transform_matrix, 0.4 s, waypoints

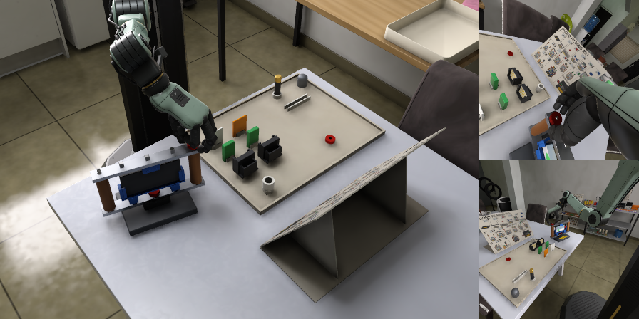R 579 188 955, 0 0 -100, 44 90 0, 36, tips 19 28 148, 31 84 150, 8 83 150, -13 48 79. Base. Camera 1455 265 1778, -70 3 -71, 4 100 1
matrix: -0.898 0.439 -0.001 0.579 0.439 0.898 -0.001 0.188 0.000 -0.002 -1.000 0.955; gripper: 0.036; thumb: 0.019 0.028 0.148; index: 0.031 0.084 0.150; middle: 0.008 0.083 0.150; ring: -0.013 0.048 0.079
base: 0.000 0.000 0.000

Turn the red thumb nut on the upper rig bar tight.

matrix: -0.897 0.443 -0.005 0.577 0.443 0.897 -0.001 0.188 0.004 -0.003 -1.000 0.954; gripper: 0.035; thumb: 0.020 0.031 0.148; middle: 0.009 0.082 0.150; ring: -0.013 0.049 0.079
